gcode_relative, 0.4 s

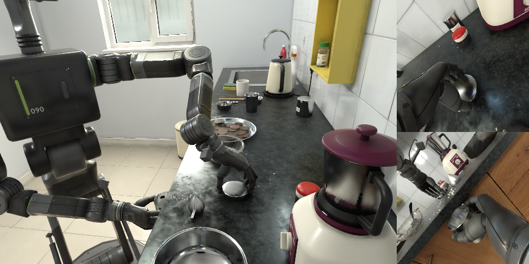R 364 220 854, 3 100 -9, 100 -3 0, 68, tips 15 6 125, 20 88 125, 4 89 125, -12 90 122, -28 89 109. L 521 379 927, 2 -2 -100, -54 -84 1, 72, tips 15 -2 124, 22 -89 125, 4 -89 125, -13 -82 121, -28 -84 109. Camera 980 -40 1410, -76 50 -42, 57 82 -6

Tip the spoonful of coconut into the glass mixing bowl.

T1 G91 G1 X-0.1 Y0.3 Z0.0 A0.0 B0.0 C0.0 S53.0
T2 G91 G1 X26.7 Y23.2 Z6.9 A1.1 B0.4 C0.0 S57.0
